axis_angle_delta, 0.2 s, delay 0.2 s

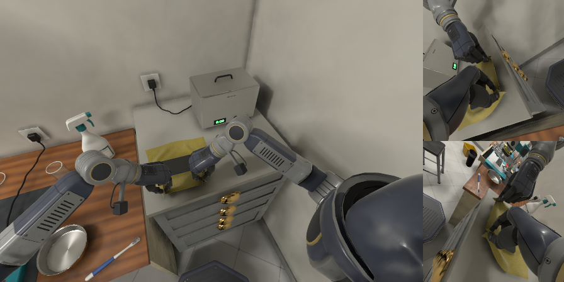R 411 -104 941, 5 -1 -100, 10 100 0, 0, tips 16 40 123, 18 55 124, 7 45 63, -10 43 56, -22 42 51. L 410 33 942, 5 0 -100, -7 100 0, 0, tips 15 -39 123, 17 -54 125, 7 -45 62, -10 -43 56, -22 -41 51. Base. Head -20 49. Camera 108 -27 1495, 61 -22 -76, -34 -94 0

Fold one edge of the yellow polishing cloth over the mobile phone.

right position: 2.3 -0.1 1.9; rotation: 0.10 0.99 -0.02 4.1; gripper: 0.0; thumb: 0.1 1.2 -0.5; index: 0.1 -1.4 -0.6; middle: 0.0 0.0 0.0; ring: 0.0 0.0 0.0; little: 0.0 0.0 0.0
left position: 2.6 0.1 2.0; rotation: -0.03 1.00 0.01 4.1; thumb: 0.2 -1.6 -0.6; index: 0.2 1.6 -0.7; middle: 0.0 0.0 0.1; ring: 0.0 0.0 0.0; little: 0.1 0.1 0.1
base: 0.0 0.0 0.0
